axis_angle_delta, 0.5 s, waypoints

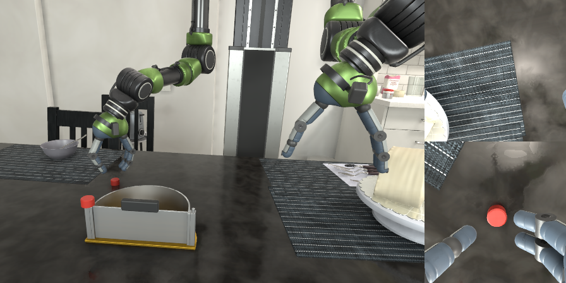R 441 -368 55, 0 0 -100, -73 69 0, 36, tips 0 -27 146, 12 26 147, -12 26 146. L 618 149 202, 0 0 -100, -14 -99 0, 126, tips 0 75 145, 12 -74 147, -12 -74 147. Base. Camera 1083 16 346, -95 -16 -28, -18 98 4

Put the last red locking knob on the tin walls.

right position: 0.0 0.1 -3.6; rotation: 0.03 0.09 -1.00 0.5; gripper: 3.6; thumb: 0.0 0.0 0.0; index: 0.0 0.0 0.0; middle: 0.0 -0.1 0.0
left position: 0.0 0.0 0.0
base: 0.0 0.0 0.0
